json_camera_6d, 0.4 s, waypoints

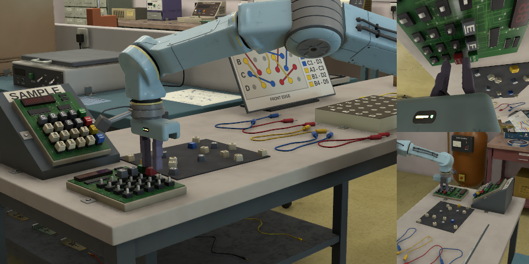R -98 56 1295, 2 98 22, -67 -15 73, 24. Camera 1259, -2 -97 -23
{"arm": {"position": [-0.098, 0.056, 1.295], "rotation": [-0.742, 0.157, -0.651, -0.670, -0.150, 0.727], "gripper": 0.024}}

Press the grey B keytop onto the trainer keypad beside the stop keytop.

{"arm": {"position": [-0.078, 0.030, 1.336], "rotation": [-0.818, 0.136, -0.558, -0.575, -0.170, 0.801], "gripper": 0.024}}
